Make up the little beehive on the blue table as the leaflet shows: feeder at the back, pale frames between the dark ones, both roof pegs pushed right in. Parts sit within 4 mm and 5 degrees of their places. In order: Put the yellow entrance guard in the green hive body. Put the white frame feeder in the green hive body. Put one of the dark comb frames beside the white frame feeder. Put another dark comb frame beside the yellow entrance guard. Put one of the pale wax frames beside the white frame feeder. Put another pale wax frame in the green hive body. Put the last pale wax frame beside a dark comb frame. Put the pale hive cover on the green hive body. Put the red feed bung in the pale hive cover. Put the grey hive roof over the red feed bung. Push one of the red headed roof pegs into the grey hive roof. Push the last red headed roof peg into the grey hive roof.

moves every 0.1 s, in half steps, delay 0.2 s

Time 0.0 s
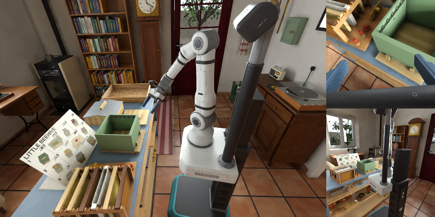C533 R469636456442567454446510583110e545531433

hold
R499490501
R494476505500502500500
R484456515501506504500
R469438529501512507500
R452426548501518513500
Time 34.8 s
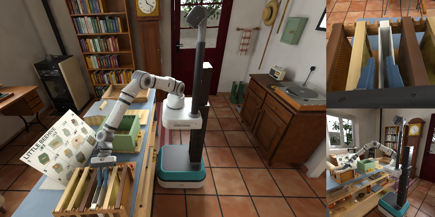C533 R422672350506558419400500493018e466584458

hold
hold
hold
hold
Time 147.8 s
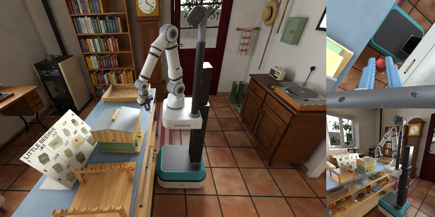C533 R464663502515598513581481555015e506532520

R431524573465552478500
R415526555461554479500
R400528539459556483500
R388530512458556487500
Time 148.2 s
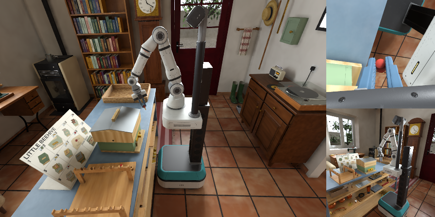C533 R449668517530592476594476526015e487537527

R379530482458554493500
R386526449462548497500
R406520421472536499500
R440512411482522501500
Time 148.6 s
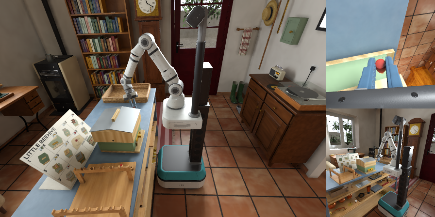C533 R428673515523581446597474501015e465548537

R470504421491512503500
R490500449
hold
R502500493
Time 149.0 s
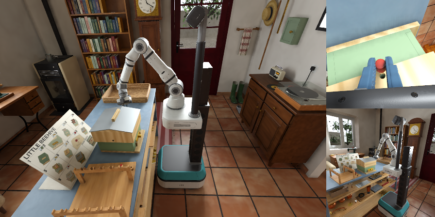C533 R420675500516577438596475493015e460551532

R500500500
hold
hold
R500500494499500499500
R499500490
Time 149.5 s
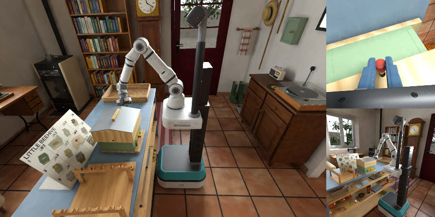C533 R420675499516577438596475493015e460551532

R498500489499498499500
R498498489
R499498487
R500500486
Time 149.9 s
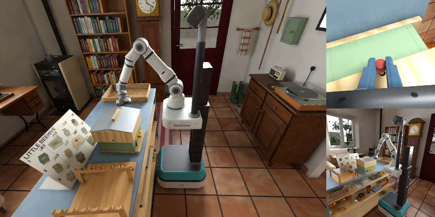C533 R419675497517576437596474494015e459552531

R500500486
R499500487
R499498487
R500500489
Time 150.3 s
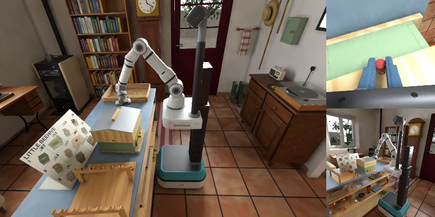C533 R419675494517576437596474494015e459552530

R500500489
R500500489
R499498487
hold
